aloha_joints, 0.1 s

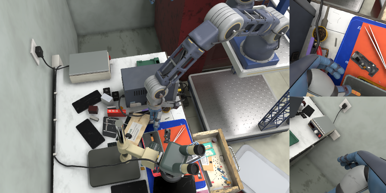R joints 13 3 5 133 31 9 -38, 610 -165 1014, 0 0 -100, 100 0 0, 81, tips 13 -10 103, 18 89 104, 3 90 105, -11 90 102. L joints 21 58 1 76 -12 42 -119, 751 401 807, 20 69 -70, 21 67 72, 24, tips 12 -21 105, 20 -58 105, 5 -58 105, -9 -34 56. Torso joints 510. Camera 885 840 1759, -10 -53 -84, -98 18 0
[0.369, 1.013, 0.017, 1.318, -0.207, 0.732, -2.075, 0.30, 0.012, -0.021, 0.105, 0.020, -0.058, 0.105, 0.005, -0.058, 0.105, -0.009, -0.034, 0.056, 0.228, 0.056, 0.091, 2.319, 0.549, 0.149, -0.657, 1.00, 0.013, -0.010, 0.103, 0.018, 0.089, 0.104, 0.003, 0.090, 0.105, -0.011, 0.090, 0.102, 0.510]

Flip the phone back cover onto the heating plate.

[0.370, 1.047, 0.017, 1.304, -0.211, 0.711, -2.071, 0.30, 0.012, -0.021, 0.105, 0.020, -0.058, 0.105, 0.005, -0.058, 0.106, -0.009, -0.034, 0.055, 0.228, 0.056, 0.091, 2.319, 0.550, 0.149, -0.658, 1.00, 0.013, -0.010, 0.103, 0.018, 0.089, 0.104, 0.003, 0.090, 0.105, -0.011, 0.090, 0.102, 0.510]
